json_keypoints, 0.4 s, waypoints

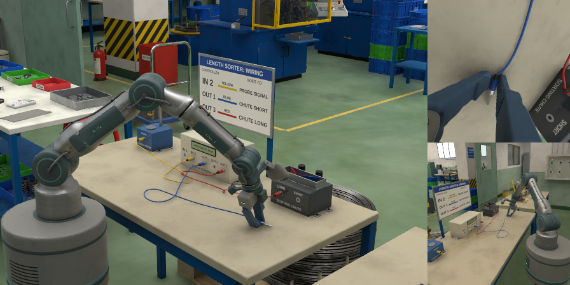R 305 -620 834, 33 -8 -94, 92 -18 34, 17. Base. Camera -1452 -1263 1735, 86 40 -32, 42 -91 1
{"arm": {"points": [264.8, -611.2, 946.8, 287.5, -616.9, 827.7, 321.6, -623.7, 840.2]}, "base": [0.0, 0.0, 0.000]}

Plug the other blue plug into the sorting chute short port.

{"arm": {"points": [263.6, -611.5, 942.5, 294.0, -618.8, 826.3, 312.5, -622.4, 833.0]}}
